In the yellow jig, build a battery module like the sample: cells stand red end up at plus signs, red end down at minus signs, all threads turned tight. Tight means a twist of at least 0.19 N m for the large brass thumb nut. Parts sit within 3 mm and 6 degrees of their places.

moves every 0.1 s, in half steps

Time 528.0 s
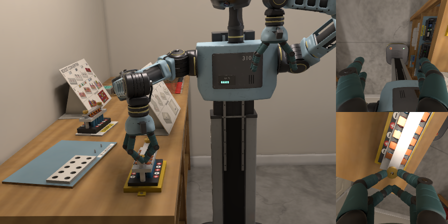C516 R474605496500600500596500528016t518485630i519517631m481505627r481495626e459565570 L586551550500600500400500510112t519566631i519434631m481434631r481566631e659513563

R498496500500536500500i498456467
Ri498456467
Ri498456467
Ri498456467
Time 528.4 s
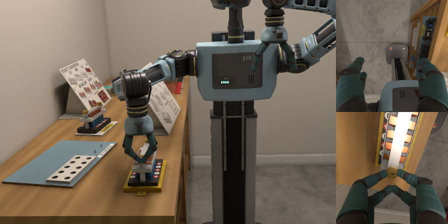C516 R474605496500600501599499513016t517485630i519517631m481505627r481495626e459565569 L586551550500600500400500510112t519566631i519434631m481434631r481566631e659513563

Ri498456467
Ri498456467
R504496500498500502500t501522490i498464478m500476484r500524484
R506496501498490502500t501508498i499486495m500491496r500509496
R508496501498480500500t500499500i500501500m500501500r500499500
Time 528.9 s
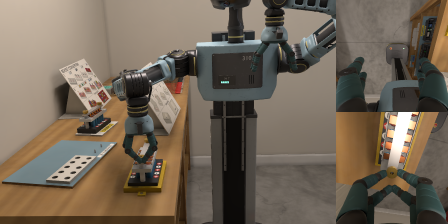C516 R474605496500600500599500516017t517483631i519517631m481505627r481494627e459565570 L586551550500600500400500510112t519566631i519434631m481434631r481566631e659513563

R508496503500472500500t500497500i500503500m500503500r500497500
R508498503500470500500t500496499i500505500m500505500r500496500
R506498503500476500500t501484500i500517500m500521503r500480503
R504496502500484500500t501483500i500514500m500522503r500478503
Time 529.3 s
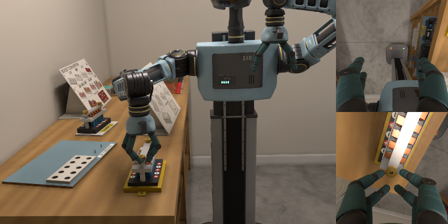C516 R475605496500600500595500530038t518472631i519527631m481517629r481483629e459565570 L586551550500600500400500510112t519566631i519434631m481434631r481566631e659513563

R502484504t501490501i500510500m500519503r500481503
R502468504500496500500m500511501r500489501
R502442502t500501500i500501500r500494501
R502418502m500503500e507460487
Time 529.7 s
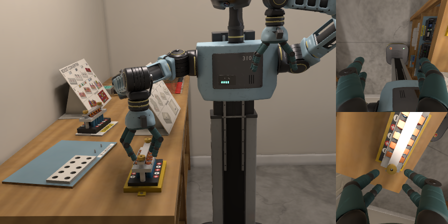C516 R475599496500600500595500532050t518467631i519533631m481531631r481469631e459563569 L586551550500600500400500510112t519566631i519434631m481434631r481566631e659513563

R502394502m500502500e508438485
R502382504e507418489 Le500502498
R502390504r500499500e509418493
R502408504e511434495
